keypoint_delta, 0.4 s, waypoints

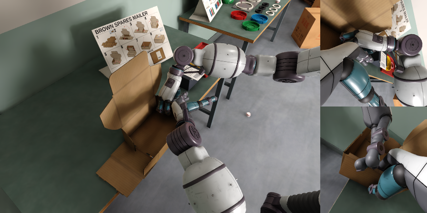R 39 728 651, -1 100 -3, -61 -3 -79, 6, tips 21 46 153, 30 72 154, 6 73 153. L 148 596 597, 71 7 70, 64 -48 -60, 119, tips 21 14 152, 30 -128 154, 6 -130 154. Base. Camera 1540, 0 74 68, 100 0 0

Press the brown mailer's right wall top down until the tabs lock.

R500501500496500496503500505t502506498i500496499m500498499 L497533502t500500500i500498500m500499500 B500500500
